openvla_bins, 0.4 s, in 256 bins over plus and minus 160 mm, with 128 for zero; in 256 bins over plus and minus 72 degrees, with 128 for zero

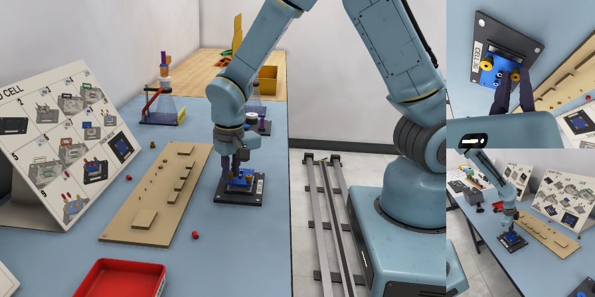R 11 56 869, -1 92 40, -86 19 -47, 15. Base. Camera 459, 1 -92 -40

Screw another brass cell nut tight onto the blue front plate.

128 126 132 127 209 163 18 128 128 128
